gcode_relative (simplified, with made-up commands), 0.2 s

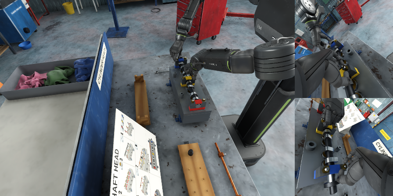R 494 -176 179, -1 -1 -100, 67 74 -2, 11, tips 15 22 91, 14 56 92, 5 36 58, -8 35 51, -18 34 46. L 450 1 179, 1 2 -100, -4 100 2, 12, tips 14 -22 90, 14 -56 92, 5 -37 58, -8 -34 51, -18 -34 46. Base. Camera 710 674 773, 0 -68 -73, -99 9 -9

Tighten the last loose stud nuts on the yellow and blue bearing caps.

T1 G91 G1 X0.9 Y0.5 Z-0.7 A0.2 B0.0 C13.9 S11.5
T1 M100 (middle) 0.0 0.1 2.0
T1 M100 (ring) 0.1 -1.1 3.3
T1 M100 (little) -0.1 -0.3 1.0
T2 G91 G1 X-1.3 Y0.0 Z-0.7 A0.1 B0.3 C13.6 S11.1
T2 M100 (thumb) 0.1 -1.0 0.0
T2 M100 (middle) 0.0 0.1 1.1
T2 M100 (ring) -0.5 0.1 1.5
T2 M100 (little) -0.1 0.5 1.5
